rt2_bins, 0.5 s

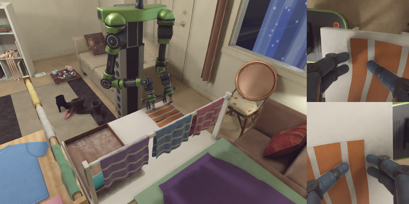R 345 -69 26, -3 0 -100, -100 8 3, 28, tips 0 -23 146, 12 22 147, -12 22 147. L 347 104 26, -3 0 -100, 100 0 -3, 28, tips 0 23 146, 12 -22 147, -12 -22 147. Base. Camera 1311 -816 1004, -63 50 -59, 60 80 5

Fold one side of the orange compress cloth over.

0 128 128 122 128 128 128 198 128 128 128 128 128 128 128 128 128 128 128 123 129 127 128 198 128 128 128 128 128 128 128 128 128 128 128 128
